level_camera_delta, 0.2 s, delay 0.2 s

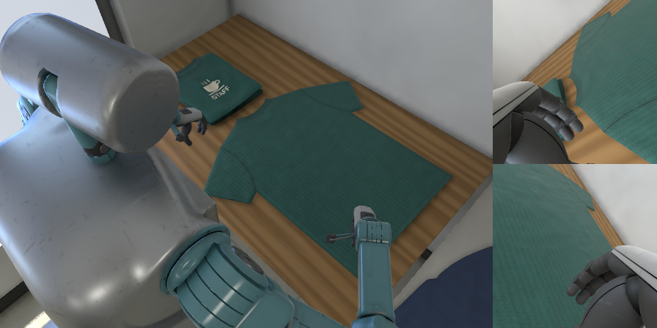R 243 966 468, 0 100 0, 29 0 96, 42, tips 15 19 124, 21 75 125, 4 75 125. L -210 914 788, -1 100 1, -59 0 -81, 41, tips 15 -19 124, 21 -75 125, 4 -75 125. Base. Camera 1888, -4 80 59, 100 6 0

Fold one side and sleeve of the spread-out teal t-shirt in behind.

R510529475500484500501t500499500i500500500m500500500 L519556452499522499501t500500500i500499500m500500500
